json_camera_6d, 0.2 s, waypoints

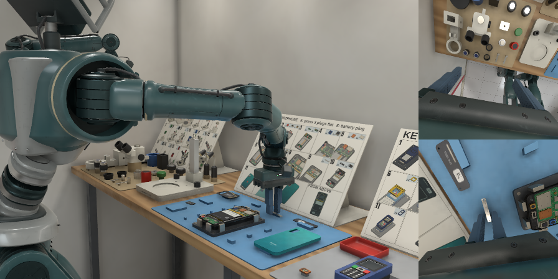R 184 200 1205, 0 99 17, -89 8 -45, 16. L -358 -144 1549, -1 99 17, 60 14 -79, 110. Base. Camera 415, 1 -99 -17
{"right": {"position": [0.184, 0.200, 1.205], "rotation": [0.461, 0.150, -0.875, -0.887, 0.078, -0.454], "gripper": 0.016}, "left": {"position": [-0.358, -0.144, 1.549], "rotation": [0.800, -0.096, 0.592, 0.600, 0.138, -0.788], "gripper": 0.110}, "base": [0.000, 0.000, 0.000]}

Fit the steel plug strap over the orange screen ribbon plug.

{"right": {"position": [0.183, 0.199, 1.206], "rotation": [0.475, 0.150, -0.867, -0.880, 0.076, -0.469], "gripper": 0.007}, "left": {"position": [-0.358, -0.144, 1.549], "rotation": [0.800, -0.096, 0.592, 0.600, 0.138, -0.788], "gripper": 0.110}, "base": [0.000, 0.000, 0.000]}
